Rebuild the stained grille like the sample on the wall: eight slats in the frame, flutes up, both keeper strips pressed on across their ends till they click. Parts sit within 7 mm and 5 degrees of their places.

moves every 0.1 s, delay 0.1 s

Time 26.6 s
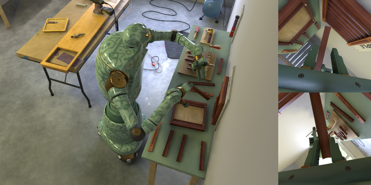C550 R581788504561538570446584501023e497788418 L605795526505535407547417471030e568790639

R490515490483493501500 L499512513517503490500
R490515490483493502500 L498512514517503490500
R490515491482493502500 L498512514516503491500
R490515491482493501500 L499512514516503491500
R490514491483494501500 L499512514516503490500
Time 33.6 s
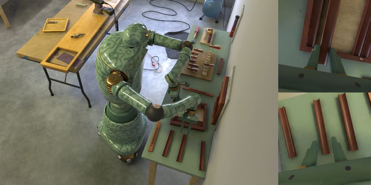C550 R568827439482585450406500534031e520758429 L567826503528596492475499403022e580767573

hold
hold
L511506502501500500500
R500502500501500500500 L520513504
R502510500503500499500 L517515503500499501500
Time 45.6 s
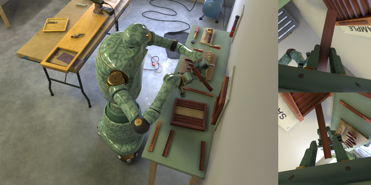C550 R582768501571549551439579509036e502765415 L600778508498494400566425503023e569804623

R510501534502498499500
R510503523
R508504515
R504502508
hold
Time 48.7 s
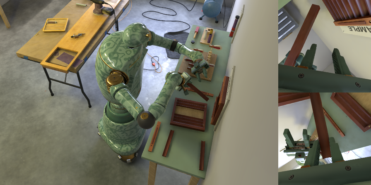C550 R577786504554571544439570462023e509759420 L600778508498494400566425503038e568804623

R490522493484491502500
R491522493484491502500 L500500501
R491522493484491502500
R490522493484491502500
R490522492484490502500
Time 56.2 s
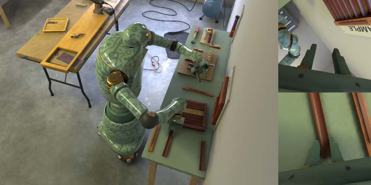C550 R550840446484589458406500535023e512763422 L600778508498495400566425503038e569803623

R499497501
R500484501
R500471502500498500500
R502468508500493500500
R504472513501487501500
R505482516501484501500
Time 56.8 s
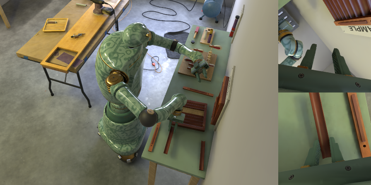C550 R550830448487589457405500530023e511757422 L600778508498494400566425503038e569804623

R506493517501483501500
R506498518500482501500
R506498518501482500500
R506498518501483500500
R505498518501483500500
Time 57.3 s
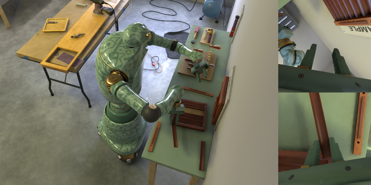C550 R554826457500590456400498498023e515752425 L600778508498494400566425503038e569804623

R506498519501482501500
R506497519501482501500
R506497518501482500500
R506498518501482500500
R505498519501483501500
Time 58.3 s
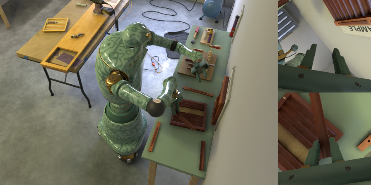C550 R560824478525592468424498434023e521750432 L600778508498495400566425503038e569803623

R505498519501483501500
R505497519501482500500
R505498519501482500500
R505498519501483500500
R505498520501483501500
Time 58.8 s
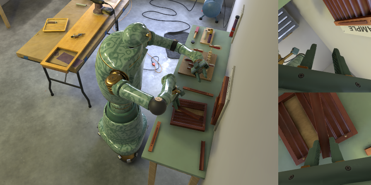C550 R563823489533592480451499413023e524749434 L600778508498495400566425503038e569803623

R504500519501483501500e504498505
R503509513501488500500
R501517507501494500500
R500513502500497500500
hold
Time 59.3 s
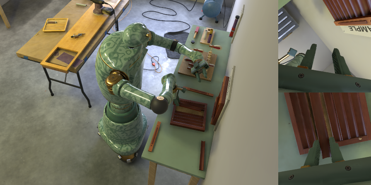C550 R564826497536593490474500403023e526752436 L600778508498495400566425503038e569804623

R499499501
hold
R501500499
R507506492501500500500
R512511487502501500500
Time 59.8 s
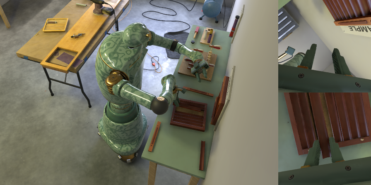C550 R565828497536593490475500403023e526752437 L600778508498495400566425503038e569804623

R511514489
R507514495
R503510497
R501506497499500498500
R500504498499500496500
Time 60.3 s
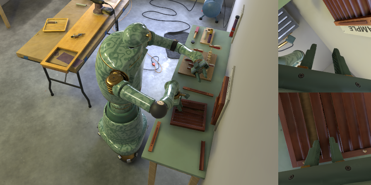C550 R570834493536593492474501403023e525758434 L600778508498495400566425503038e569804623

R499504500499500496510
R499503500500500498505
R499501500500500499500
hold
R499497501
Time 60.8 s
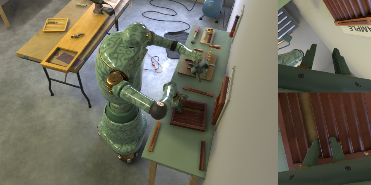C550 R570837492540591491474502403028e525759434 L600778508498495400566425503038e569804623

R500484500
R501471497500502500508
R504468488500508499500
R507473480500513499500
R509484475501516499500
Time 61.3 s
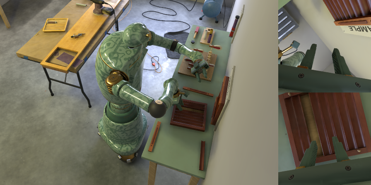C550 R571825489540591488467502406036e522752432 L600778508498494400566425503038e569804623

R509494473501518498500
R509499473500518498500e497497498
R509499473500518498500
R509499474500518498500
R509500473500517498500
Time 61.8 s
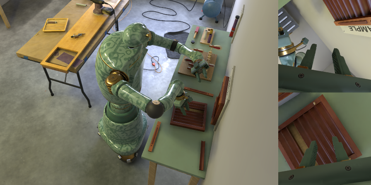C550 R576822476537590477440504420036e519751429 L600778508498494400566425503038e569804623

R509499473500517498500
R508498473500518498500
R508499474500518498500
R508499474500517498500
R509499474500517498500
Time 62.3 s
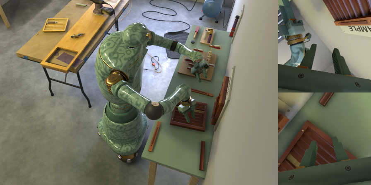C550 R582823461530589466417507445036e518752428 L600778508498495400566425503038e569804623

R508499474500518498500
R508499474500518498500
R508498474500518497500
R508498474500517497500
R508499474500517498500
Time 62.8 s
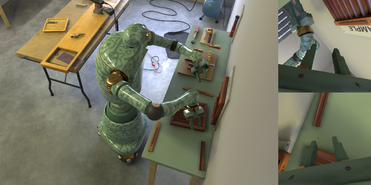C550 R587822446520588458403510476036e519754429 L600778508498495400566425503038e569804623

R508499475500517498500
R508499475500517498500
R507500475500517498500
R507502477500517498500
R505511484500512498500
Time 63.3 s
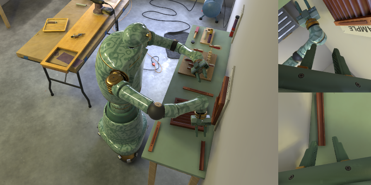C550 R592822432507588453401513510036e522756431 L600778508498495400566425503038e569804623

R503519492500506499500
R501514497
hold
hold
R499499500
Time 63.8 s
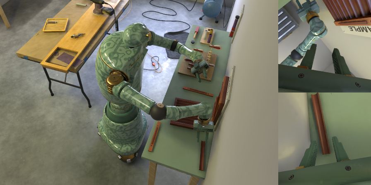C550 R594829427503588453404515522036e525761434 L600778508498495400566425503038e569804623

R500501500
R503509501
R507517502
R507520501
R504520500
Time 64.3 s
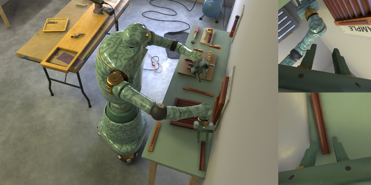C550 R596834427503588453403514522036e527766437 L600778508498495400566425503038e569804623

R502516499
R500512498
R499507499
hold
hold
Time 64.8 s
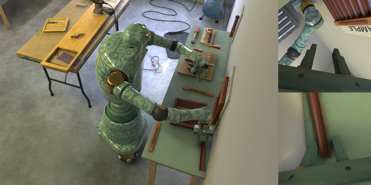C550 R597841427503588453403515522036e528770438 L600778508498495400566425503038e569804623

R500499500500500500477
hold
hold
hold
R499497501
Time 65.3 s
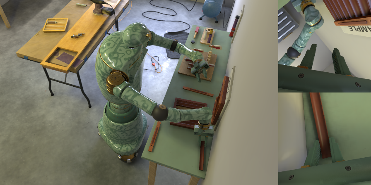C550 R597841427503588453403515522023e528770438 L600778508498495400566425503038e569804623

R496485502
R493472504500498500500
R490468513500493500500
R488471522500488501500
R488482526501485501500
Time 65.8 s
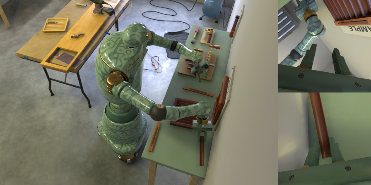C550 R594830431507588453402515514023e525763434 L600778508498494400566425503038e569804623

R489493528501483501500
R490498529501482502500
R490498529501482502500
R489498530501482501500
R489499530501482501500
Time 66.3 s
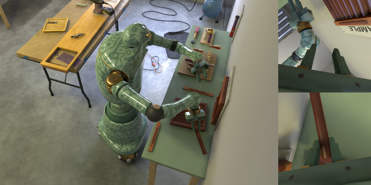C550 R587826446520589459403513481023e520757429 L600778508498494400566425503038e569804623

R489498530501483501500
R489498530501483501500
R490498530501482501500
R490498530501482501500e499494500
R489498530501482501500
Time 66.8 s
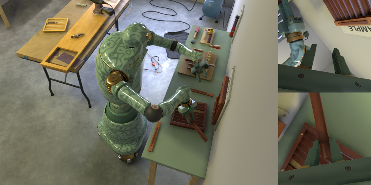C550 R581825465532590471416512447023e518755427 L600778508498495400566425503038e569803623

R488498530501483501500
R489498530501483501500
R489498530501482501500
R489498530501482501500
R488498530501483501500
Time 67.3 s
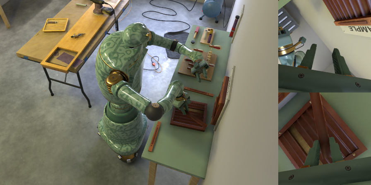C550 R574824481539591484439512422023e519754429 L600778508498495400566425503038e568803623

R488498531501483501500
R488498531501482501500
R488498530501482501500
R488500528501484501500
R491509521501488501500
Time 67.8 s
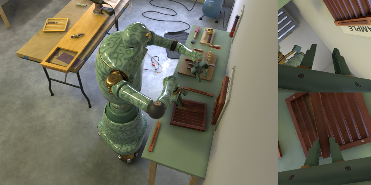C550 R568823496540592498465513407023e522754431 L600778508498495400566425503038e568803623

R495517511501493501500
R498513504
R499504501
hold
hold
R508504496501500500500
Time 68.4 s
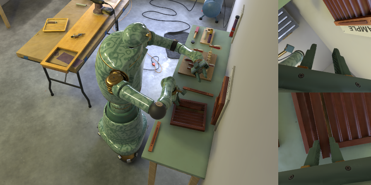C550 R566828501539592502474514405023e524757433 L600778508498495400566425503038e568803623

R516509493503500501500
R513512494e499508498
R507512497501500501500e501506500
R503509499500500499500e501505501
R501506500
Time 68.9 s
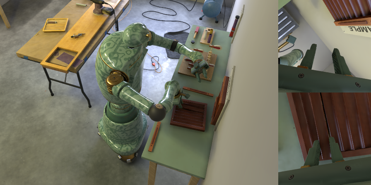C550 R571833499537593505473516405023e523761432 L600778508498495400566425503038e569804623

R500505500499500497500
R499504501499500497510
R499502501500500499505
R499498500500500500500
R499484499500501500500
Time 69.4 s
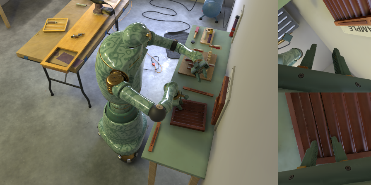C550 R571836499541591504474516405028e524763432 L600778508498495400566425503038e569804623

R497470497500503500500
R491468489499508500500
R484474481499514501500
R481486477499517502503
R480496475498519502500
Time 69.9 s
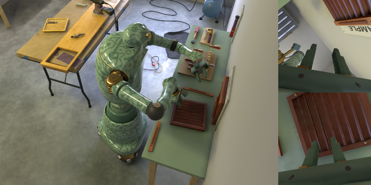C550 R568823494541591498462515409028e520755429 L600778508498494400566425503038e569804623

R479500474498519501500
R479500474498519501500e489493492
R478500474498519502500
R478500475498519502500
R478501475498519502500
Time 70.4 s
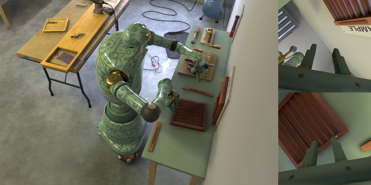C550 R557822479535592482432511427031e513751424 L600778508498494400566425503038e569803623

R478501475498519502500
R478500475498519502500
R478500476498519501500
R478500475498519501500
R478500475498518502500
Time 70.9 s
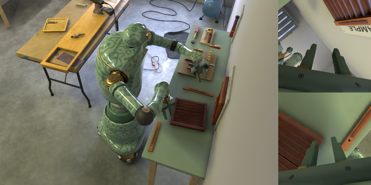C550 R545822465523592468410507456031e506751419 L600778508498494400566425503038e569803623

R478499476498518502500
R478500476498519502500
R477500476498519502500
R477499476498519501500
R477499477498519501500e479498493
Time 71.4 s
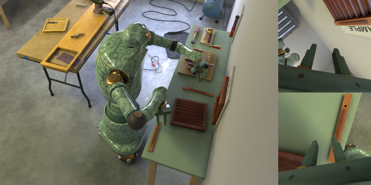C550 R533822451507591460401503490031e495752413 L600778508498495400566425503038e568803623

R478500477498518502500
R478500477498518502500
R479502478498518502500
R485512485498512501500
R491520492499506501500
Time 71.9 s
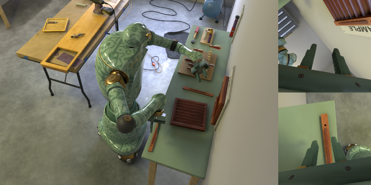C550 R521823438489590457403500526031e482753409 L600778508498495400566425503038e568803623

R496515497499503501500
hold
hold
hold
R503509502504500498500
